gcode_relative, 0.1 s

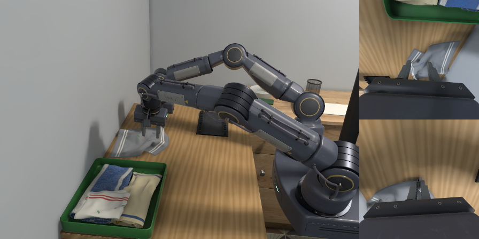R 646 -270 23, 0 0 -100, -100 1 0, 9. L 643 -49 106, 7 -31 -95, 100 -1 8, 42. Base. Camera 418 987 706, 10 -88 -46, -99 -13 2

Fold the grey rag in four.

T1 G91 G1 X0.0 Y0.0 Z0.0 A0.0 B0.0 C0.0 S5.7
T2 G91 G1 X-0.5 Y-0.8 Z-2.4 A0.7 B-0.3 C-0.5 S34.3
